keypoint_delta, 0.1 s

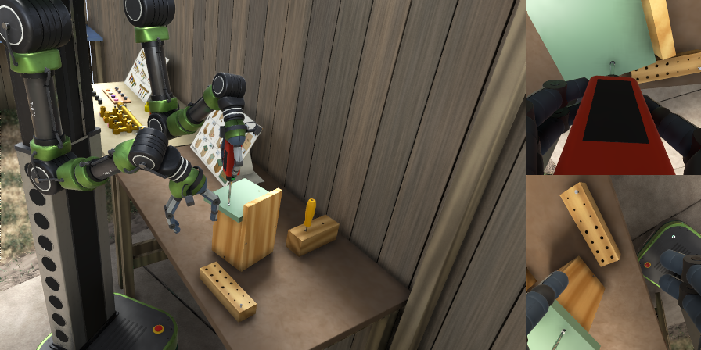R -105 637 886, 17 98 7, -94 18 -29, 79, tips 0 -49 145, 12 48 147, -12 48 147. L -28 589 1100, 1 100 0, 37 -1 -93, 35, tips 0 25 144, 12 -27 146, -12 -26 146. Base. Camera 1781, 5 48 88, 99 -11 0

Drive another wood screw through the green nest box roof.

R502501499503499502494500500t500500500i500500500m500499500 L501514500491500515504499488t500460477i500534487m500533487 B500500500
